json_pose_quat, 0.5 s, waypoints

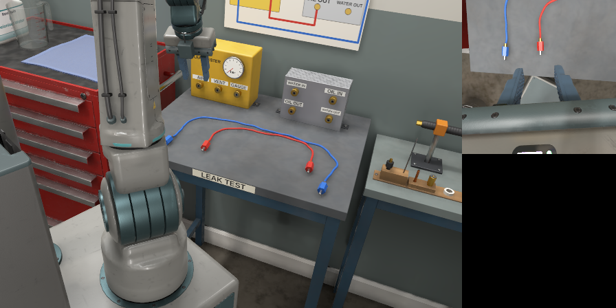R 425 290 241, 26 8 -96, 53 -84 7, 42. Base. Camera -205 -432 654, 61 56 -56, 71 -71 5
{"arm": {"position": [0.425, 0.290, 0.241], "rotation": [0.003, -0.950, -0.281, -0.135], "gripper": 0.042}, "base": [0.000, 0.000, 0.000]}

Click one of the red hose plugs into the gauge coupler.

{"arm": {"position": [0.503, 0.311, 0.120], "rotation": [-0.044, -0.951, -0.265, 0.150]}}
